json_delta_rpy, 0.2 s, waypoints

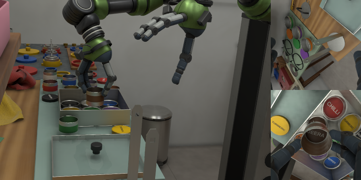R 466 59 118, 0 0 -100, 73 -69 0, 44, tips 0 -31 145, 12 30 147, -12 31 146. L 369 361 286, 62 31 -72, -65 -31 -69, 126, tips 0 75 145, 12 -74 147, -12 -74 147. Base. Camera 605 1118 457, -23 -93 -30, -97 22 7

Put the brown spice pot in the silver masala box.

{"right": {"position": {"x": 0.8, "y": -2.4, "z": -27.6}, "grip": 0.23, "thumb": {"thumb_x": 0.0, "thumb_y": 10.7, "thumb_z": -2.0}, "index": {"index_x": 0.0, "index_y": -8.9, "index_z": -1.5}, "middle": {"middle_x": 0.0, "middle_y": -8.3, "middle_z": -1.6}}, "left": {"position": {"x": 0.4, "y": -0.3, "z": 0.0}, "rotation": {"roll": -0.2, "pitch": 0.1, "yaw": -0.6}}, "base": {"forward": 0.0, "left": 0.2, "turn_left": 0.0}}
